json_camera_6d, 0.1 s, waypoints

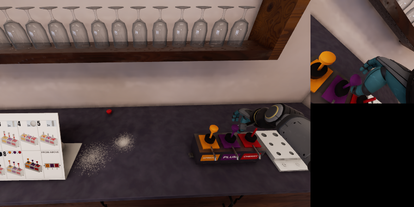R 341 89 595, 0 68 73, 8 -73 68, 46, tips 13 10 105, 18 68 105, 4 69 105. Base. Camera 661, 0 -78 -63
{"arm": {"position": [0.341, 0.089, 0.595], "rotation": [-0.997, -0.059, 0.057, 0.081, -0.727, 0.682], "gripper": 0.046, "thumb": [0.013, 0.010, 0.105], "index": [0.018, 0.068, 0.105], "middle": [0.004, 0.069, 0.105]}, "base": [0.000, 0.000, 0.000]}

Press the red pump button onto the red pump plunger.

{"arm": {"position": [0.341, 0.083, 0.590], "rotation": [-0.997, -0.048, 0.060, 0.076, -0.735, 0.673], "gripper": 0.046, "thumb": [0.012, 0.009, 0.105], "index": [0.018, 0.069, 0.105], "middle": [0.004, 0.069, 0.105]}, "base": [0.000, 0.000, 0.000]}
